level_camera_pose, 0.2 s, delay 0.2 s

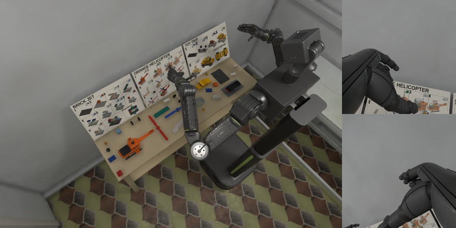R 445 867 980, -89 0 -45, -45 -17 88, 81, tips 13 -10 103, 18 89 104, 3 89 105, -11 90 102, -24 88 86. L 53 950 775, 18 56 81, 88 28 -39, 46, tips 13 0 104, 13 -79 105, 5 -37 63, -8 -34 56, -18 -33 50. Base. Camera 1404, 2 89 46, 100 -2 0
R611717495411500455455483588081t500500500i500500500m500500500r500500500l500500500 L513738444518556581588528461046t500500500i500500500m500500500r500500500l500500500 B500500500

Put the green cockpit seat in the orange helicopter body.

L523766458508584554573532440045t500501500m500500501r500500501
